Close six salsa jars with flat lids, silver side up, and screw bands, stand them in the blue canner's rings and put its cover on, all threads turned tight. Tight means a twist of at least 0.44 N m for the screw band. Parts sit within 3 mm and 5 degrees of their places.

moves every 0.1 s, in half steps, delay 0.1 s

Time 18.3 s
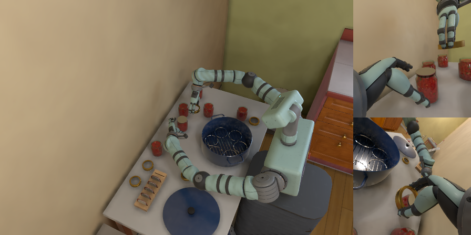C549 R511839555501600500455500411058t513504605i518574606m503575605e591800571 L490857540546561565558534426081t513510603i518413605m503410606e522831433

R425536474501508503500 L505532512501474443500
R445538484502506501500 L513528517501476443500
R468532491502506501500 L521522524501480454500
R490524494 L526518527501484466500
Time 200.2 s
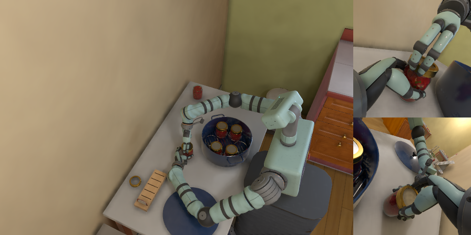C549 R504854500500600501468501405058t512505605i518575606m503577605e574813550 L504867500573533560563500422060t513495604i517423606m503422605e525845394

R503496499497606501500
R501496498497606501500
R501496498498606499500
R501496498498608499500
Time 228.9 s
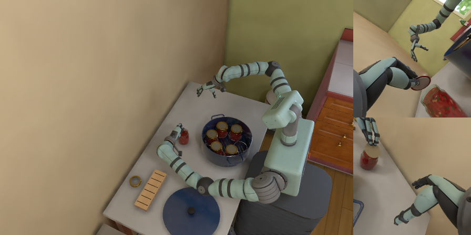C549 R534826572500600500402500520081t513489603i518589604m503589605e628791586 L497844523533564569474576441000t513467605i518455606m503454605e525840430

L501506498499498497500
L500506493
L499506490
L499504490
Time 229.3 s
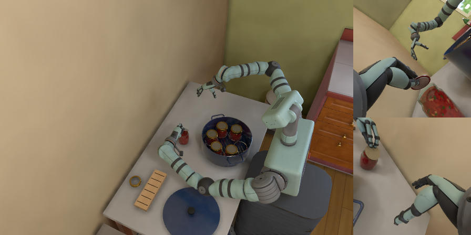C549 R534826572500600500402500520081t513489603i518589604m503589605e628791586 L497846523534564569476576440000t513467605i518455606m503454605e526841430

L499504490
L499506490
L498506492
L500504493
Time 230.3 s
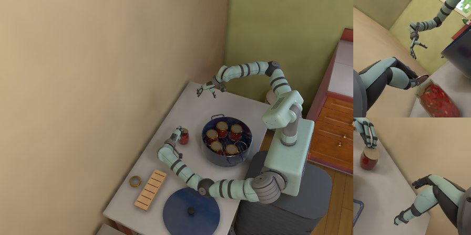C549 R534826572500600500402500520081t513489603i518589604m503589605e628791586 L496848521534564569476576440000t513467605i518455606m503454605e526842429

L502498497496500502500t501500500i500499500m500499500
L502498497494500503500t500501500e492488498
L501498498492500505500t500501500i500498500m500498500e490486497
L501498498490500506500t500502500i500498500m500497500
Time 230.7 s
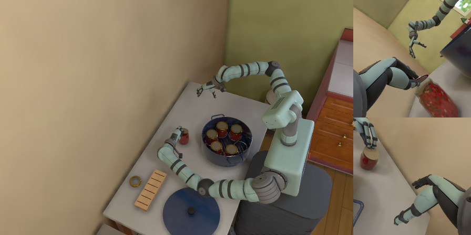C549 R534826572500600500402500520081t513489603i518589604m503589605e628791586 L496849521533567567475574438003t513468605i518454606m503453605e526842429

L502498497490500506500t500503500i500496500m500496500
L502496497487500506500t500508500i500490500m500492500
L501496494484500507500t500512499i500486499m500487500
L499492490486500508500t500516499i500484499m500484500
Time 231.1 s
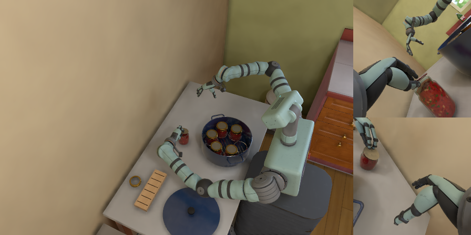C549 R534826572500600500402500520081t513489603i518589604m503589605e628791586 L496849521530574561472568432011t513472605i518450606m503448605e524840428

L496490486489500507500t500517499i500483499m500482500
L490488473492498505500t500518500i500483500m500482500
L482484455496496502500t500518500i500483500m500482500
L469480431496490502500t500516500i500488501m500486500
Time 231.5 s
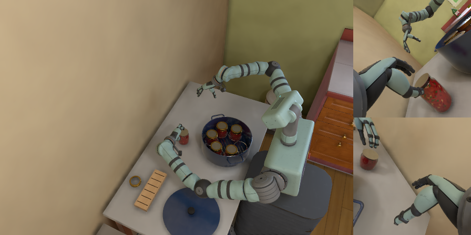C549 R534826572500600500402500520081t513489603i518589604m503589605e628791586 L494848517525580554469559426057t512494605i518426605m503424606e521837422

L459476411492484505500i500491500m500493500
L451476402489478507500
L445480400488472509500
L438484403486468508500
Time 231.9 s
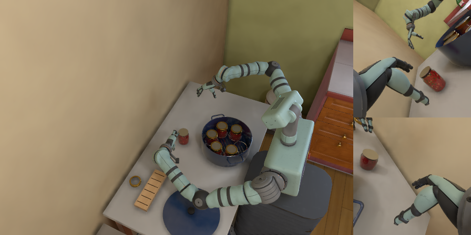C549 R534826571500600500402500520081t513489603i518589604m503589605e628791586 L484844497514585551478553418081t512507604i518414605m503414606e519837404

L434488408484464507500
L427498415480460507500
L418508422476456505500
L411518434476452502500
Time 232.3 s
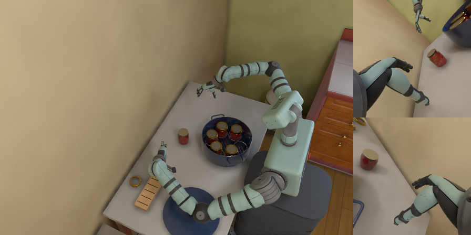C549 R534826571500600500402500520081t513489603i518589604m503589605e628791586 L470843480498590543497543410081t512507604i518414605m503414606e519833393

L407528445474450501500
L405538456474448496500
L406544463476446490500
L416548469478446487500
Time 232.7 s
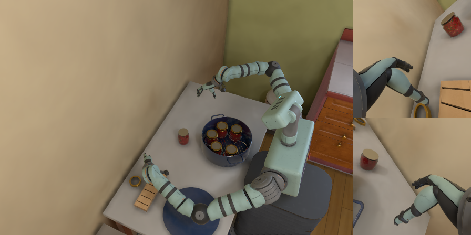C549 R534826571500600500402500520081t513489603i518589604m503589605e628791586 L446851465487597519537522410081t512507604i518414605m503414606e515826394

L426548475479446485500
L447546483483452485500
L468542488488460486500
L485532494493472489500
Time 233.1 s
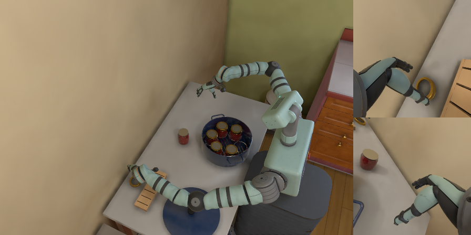C549 R534826571500600500402500520081t513489603i518589604m503589605e628791586 L432862459496600503569505428081t512507604i518414605m503414606e513821407

L497522498496484495500
L502512501498494499500
L504502500
hold
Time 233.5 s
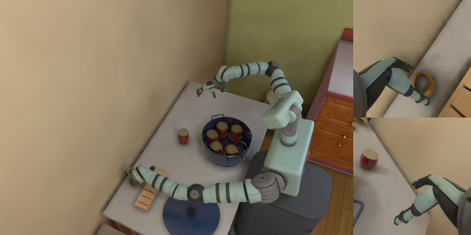C549 R534826571500600500402500520081t513489603i518589604m503589605e628791586 L430867458500600500577500436081t512507604i518414605m503414606e513820411

hold
hold
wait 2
L506496501
hold
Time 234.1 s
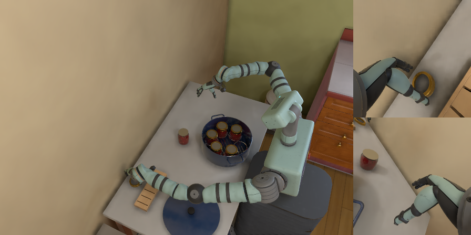C549 R534826571500600500402500520081t513489603i518589604m503589605e628791586 L430867459500600500577500436081t512507604i518414605m503414606e513820411

hold
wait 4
L505512499t500497500m500501499
L505526496t500497501i500501500m501500500
L505530496t500489502i499505501m500503500
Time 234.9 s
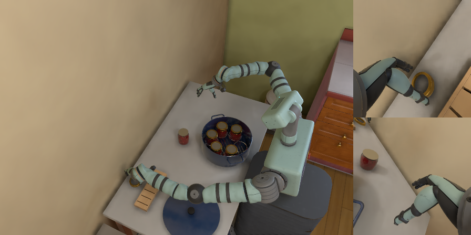C549 R534826571500600500402500520081t513489603i518589604m503589605e628791586 L430869459500600500577500436079t513506604i518414605m503415605e513822411

L504524498t500499500i500503500m500503500
L504512498t500494501i500503501m500503500
Lt500504499i500499499m500501500
Lt500496500i500503500m500502500
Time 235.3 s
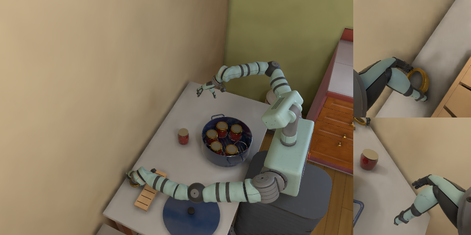C549 R534826571500600500402500520081t513489603i518589604m503589605e628791586 L430874459500600500577500436070t513500606i518418606m503417605e514823413

Lt500488501i500508501m500505500
Lt500503499i500498499m500499500
Li500496499m500498500
Lt500510498i500495499
